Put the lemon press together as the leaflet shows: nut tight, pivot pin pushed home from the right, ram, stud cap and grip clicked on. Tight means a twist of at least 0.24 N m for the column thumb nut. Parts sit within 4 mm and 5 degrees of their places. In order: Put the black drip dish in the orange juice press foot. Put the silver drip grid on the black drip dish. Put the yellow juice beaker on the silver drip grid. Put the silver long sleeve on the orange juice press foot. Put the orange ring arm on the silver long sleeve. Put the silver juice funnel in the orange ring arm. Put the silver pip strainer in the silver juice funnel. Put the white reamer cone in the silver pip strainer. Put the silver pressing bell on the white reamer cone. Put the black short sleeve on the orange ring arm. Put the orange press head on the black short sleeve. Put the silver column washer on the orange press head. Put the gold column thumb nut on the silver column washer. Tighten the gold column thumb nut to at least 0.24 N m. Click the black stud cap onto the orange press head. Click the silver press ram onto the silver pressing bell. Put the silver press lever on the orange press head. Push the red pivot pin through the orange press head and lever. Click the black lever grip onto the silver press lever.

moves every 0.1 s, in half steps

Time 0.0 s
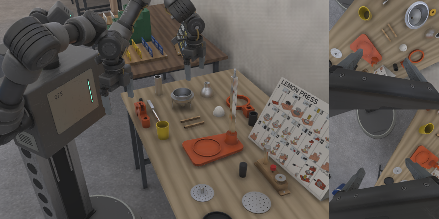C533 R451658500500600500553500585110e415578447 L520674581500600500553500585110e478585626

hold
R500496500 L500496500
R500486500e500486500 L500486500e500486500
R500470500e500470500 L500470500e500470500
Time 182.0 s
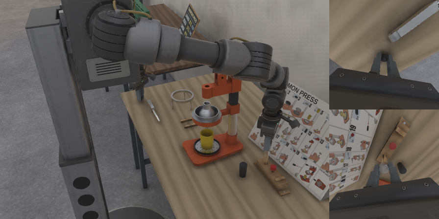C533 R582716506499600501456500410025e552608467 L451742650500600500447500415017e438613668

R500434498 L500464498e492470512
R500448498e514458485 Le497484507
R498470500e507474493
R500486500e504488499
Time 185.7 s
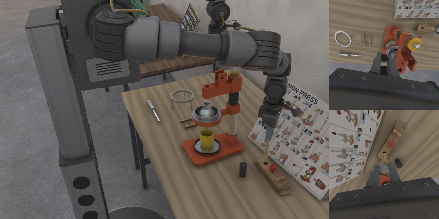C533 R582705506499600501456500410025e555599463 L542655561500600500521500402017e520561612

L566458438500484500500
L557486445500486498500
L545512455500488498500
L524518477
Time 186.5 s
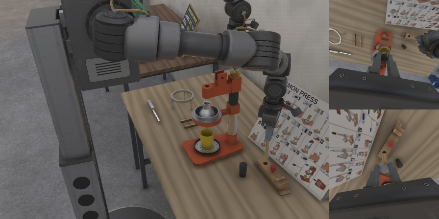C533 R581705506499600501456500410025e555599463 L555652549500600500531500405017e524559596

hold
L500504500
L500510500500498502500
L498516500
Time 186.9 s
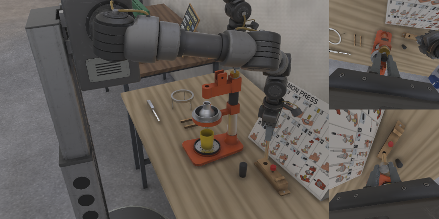C533 R582705506499600501456500410025e555599463 L555653549500600500532500405017e524560596

L498520500
L498522500
L498522500
L498524500
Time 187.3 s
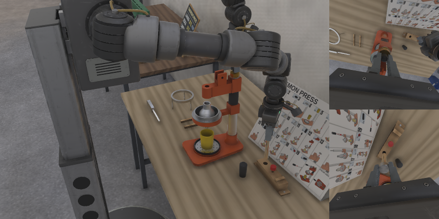C533 R581705506499600501456500410025e555599463 L555656549500600500532500405017e525562596

L498532500
L498532500
hold
L498528500
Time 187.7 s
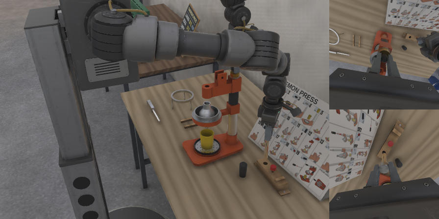C533 R581705506500600501456501410025e555599464 L555657549501600500533500405017e525563596

hold
L498526500
L498518500
L498512500
L498504500
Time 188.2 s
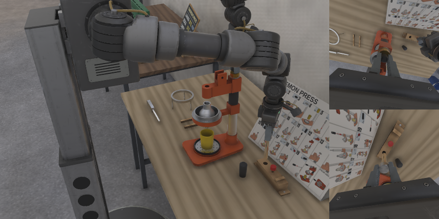C533 R581705506499600501456500410025e555599463 L555657549500600500532500405017e525563596

L498498500
L498496500
hold
hold
L498496500500500500513
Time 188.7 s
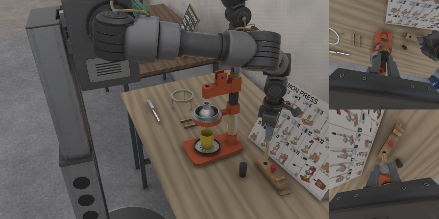C533 R582705506499600501456500410025e555599463 L555657549500600500532500405017e525563596

hold
hold
hold
hold
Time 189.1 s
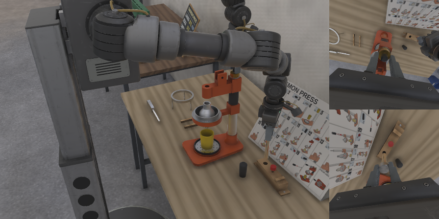C533 R581705506499600501456500410025e555599463 L555656549500600500532500405030e525563596

hold
R494494503500502500500 L500490500
R487482504500504500500 L500470500
R471462509500506500500 L491452506500498500500
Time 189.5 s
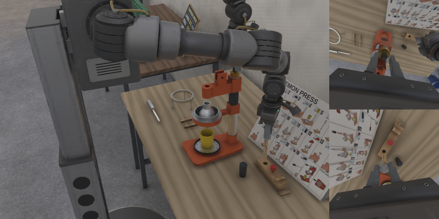C533 R580703507499600501454500411025e555598463 L555652549500600500532500405030e525561596

R452442515500510500500 L477440518500492500500
R439426521500512500500 L456442536500484500514e476446547
R431418524500514500500 L435452558500476500500e465440567
R429416525498516500500 L423470568500470500500e461458580
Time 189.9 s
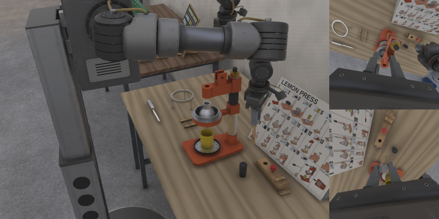C533 R567687511500600501446501416025e557590458 L545642557500600500545500411039e520550606

R429416525498516500500 L421484571500468502500
R431416524500514500500e504444509 L424500566500468502500
R431416524500514502500e501426518 L430520563500470502500
R429416523500516502500e495410531 L433540559500470502500
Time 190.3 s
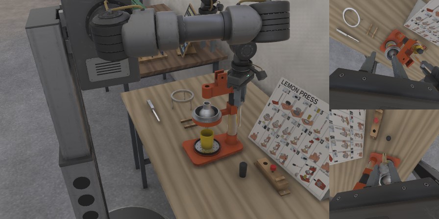C533 R553670516500600501437501422025e558578460 L530643571500600500564500423044e512549623

R429416523498516502500e490408536 L435560556500468500500
R429416523498516500500e486420537 L436572554500468500500
R429416525500514500500e480414536 L438578552500468500500
R429414525500514502500e476410535 L442578551500470500500
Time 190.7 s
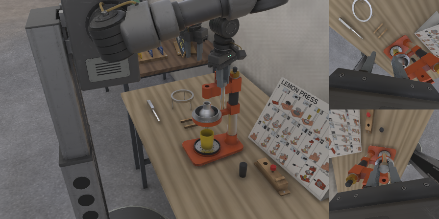C533 R538652520501600500429501430025e555560467 L517658582500600500580500440044e508560634

R429414523498516502500 L442580551500470500500
R432422528500516502500 L440580551500468500500
R441432535500516500500 L440580551500468500500
R464456549500516500500 L440580553500468500500
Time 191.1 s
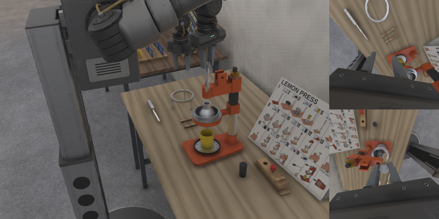C533 R526637527501600500421501438025e550546474 L505675593500600500591500459044e501575645

R494488568498514500500 L442580553500470500500
R513512571500512502500 L442580553500470500500
R518516556500508500500 L444580553500470500500
R514510532502504500500 L442580551500468500500
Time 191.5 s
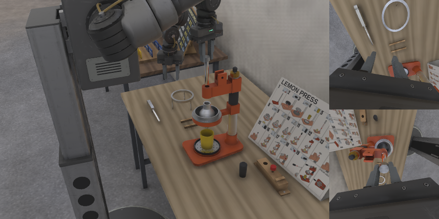C533 R528639540500600499417500444025e547547485 L493692604500600499598500481044e488590656

R504504509 L442578549502468500500
R498500498 L438576550502470500500
L440578549500470500500
L440580551500468500500
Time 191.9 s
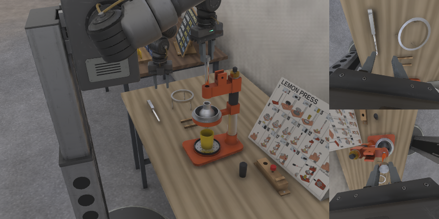C533 R528639540500600500417500445025e547548486 L480709615500600500600500504044e470601664

L442578553500468498500
L444576551500470498500
L446574548500472500500
L454562539500476500500
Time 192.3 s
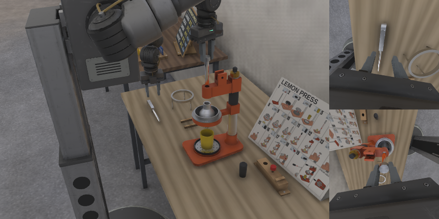C533 R528639540500600500417500445025e547548486 L469725626499600500597500525044e455608667

L468542526500482498500
L482522513500490498500
L493508505500496500500
hold
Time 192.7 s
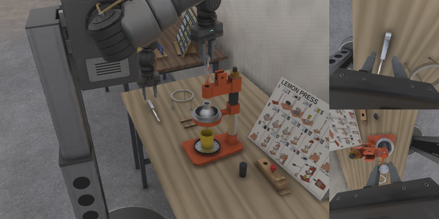C533 R528639540500600500417500445025e547548486 L465729628500600500595500531044e450611667

hold
hold
hold
R500504498498502500500
R501510496
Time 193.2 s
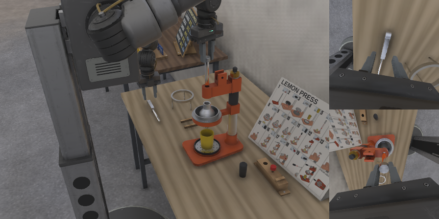C533 R528640540500600499416500445025e547548486 L465729628500600500595500531044e450611667

R501520496
R500530498
R500552500e508534509
R500570500e508546513
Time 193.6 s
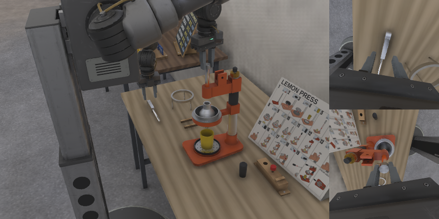C533 R528649540500600499416500445025e548553488 L465729628500600500595500531044e450611667

R500574500e508552513
R500568500e508554511
R500552498e505540507
R500540498e503530506
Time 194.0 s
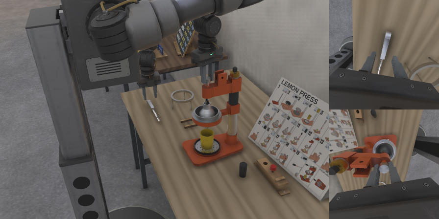C533 R528662540500600499416500445025e549564490 L465729628500600500595500531044e450611667

R498532498e503524504
R498528500e501522506
R500526500e501520504
R500530500e501522504
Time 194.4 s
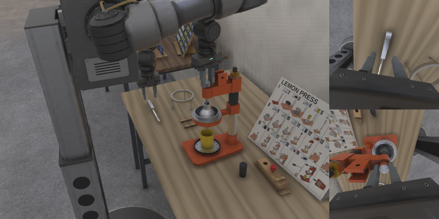C533 R528666539501600500416500445025e549567491 L465729628500600500595500531044e451611667

R500532500
hold
hold
hold
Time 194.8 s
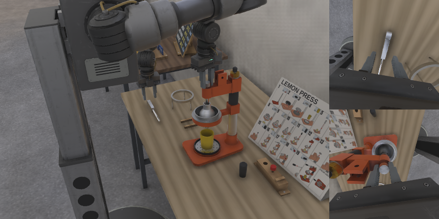C533 R528666540501600500416500446025e549568491 L465729628500600500595500531044e451611667

R502510500 L504508501
R502496500 L504520501
R502474500 L506538501
R500452500 L504548499
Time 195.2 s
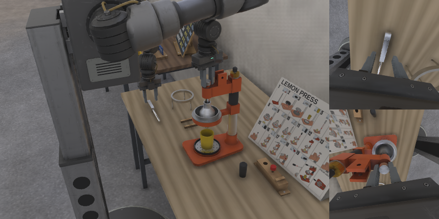C533 R528663540500600499416499445025e549567491 L466735628500600500595500531044e452614666

R498450498 L502550498e501540482
R498462498 L502546498
L500536498
R502490500 L502524500
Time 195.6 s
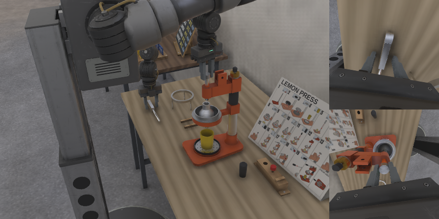C533 R528657540500600499416500445025e549562490 L466744628500600500595500531044e453621662

R502496500
hold
L498500498
L498500498500498500460
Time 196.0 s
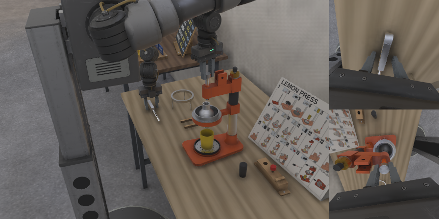C533 R528657540500600499416500445025e549561489 L466745628500600500595500531044e453622662

L500500500500500500460
L500500500500500500460
L500500500500500500469
hold
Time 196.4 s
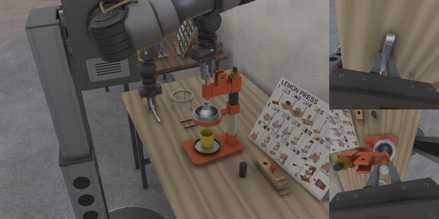C533 R528657540500600499416500445025e549561489 L466745628500600500595500532015e453622662

hold
L500498500
L500490500
L500478500
L500464500
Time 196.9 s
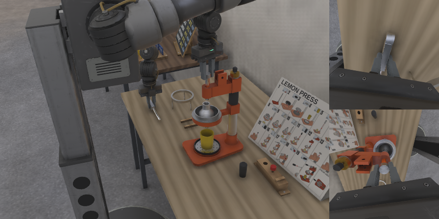C533 R528657540500600499416500445025e549561489 L466742628500600500595500532015e452621663

L500456498
L502468498
hold
hold
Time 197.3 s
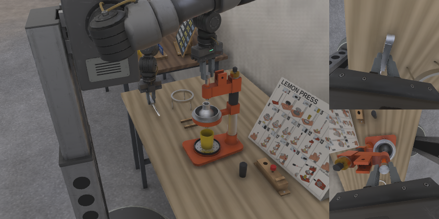C533 R528657540500600499416500445025e549561489 L466737628500600500595500532015e451617665

hold
hold
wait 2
R500500498
R500500498
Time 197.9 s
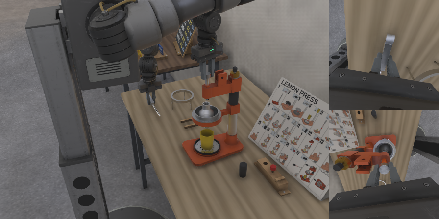C533 R528657540500600499416500445025e549561489 L466737628500600500595500532015e451617665

hold
hold
R498508498
R498518498
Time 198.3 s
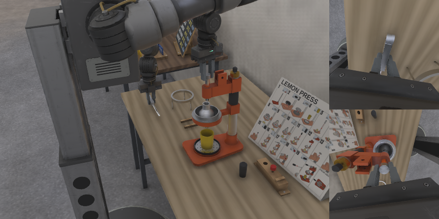C533 R528659539500600499416500445025e549562489 L466737628500600500595500532015e451617665

R500528498
R502532500
R500530500
R498524498502500500515
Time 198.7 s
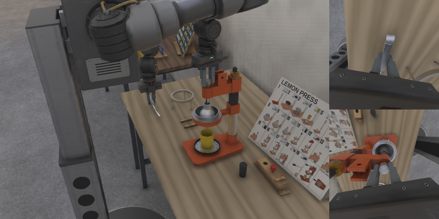C533 R528665540500600499416500445025e549567490 L466737628500600500595500532015e451617665

R498514498
R500504498
hold
hold
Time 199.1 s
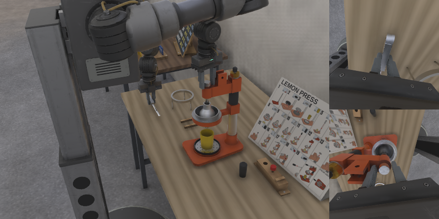C533 R528666539500600500416500445040e550569490 L466737628500600500595500532015e451617665

R500488500e496484503
R500478500
R500472498
R498474498
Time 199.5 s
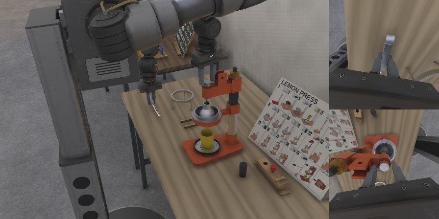C533 R528662539500600500416500445040e549565490 L466737628500600500595500532015e451617665

R500482498
hold
hold
R500500500500500500460
hold
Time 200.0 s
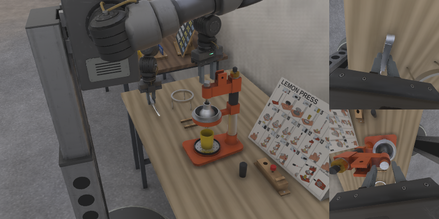C533 R528660539500600500416500445040e549563490 L466737628500600500595500532015e451617665

hold
hold
hold
hold
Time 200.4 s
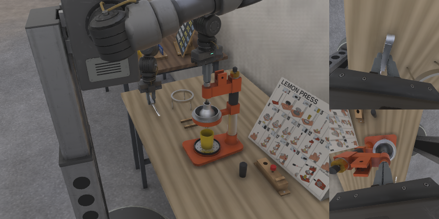C533 R528660539500600500416500445000e549563490 L466737628500600500595500532015e451617665

R500502498
R500508498
R500514498
R500518500
